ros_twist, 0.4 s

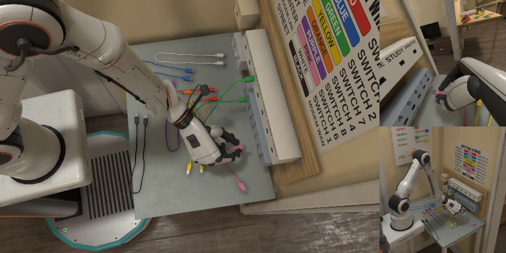R 634 -101 109, 74 -6 -67, -11 -99 -3, 1, tips 21 50 177, 23 81 178, 9 64 90, -14 61 80, -31 59 73. Camera 451 -270 920, 7 32 -95, 97 -24 -1

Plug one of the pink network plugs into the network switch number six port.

twist: {linear: {x: 0.060, y: 0.046, z: 0.029}, angular: {x: 0.01, y: -0.01, z: 0.35}}
gripper: {position: 0.000}
thumb: {thumb_x: 0.000, thumb_y: 0.003, thumb_z: -0.001}
index: {index_x: 0.000, index_y: 0.000, index_z: 0.000}
middle: {middle_x: 0.000, middle_y: 0.000, middle_z: 0.000}
ring: {ring_x: 0.000, ring_y: 0.000, ring_z: 0.000}
little: {little_x: 0.000, little_y: 0.000, little_z: 0.000}
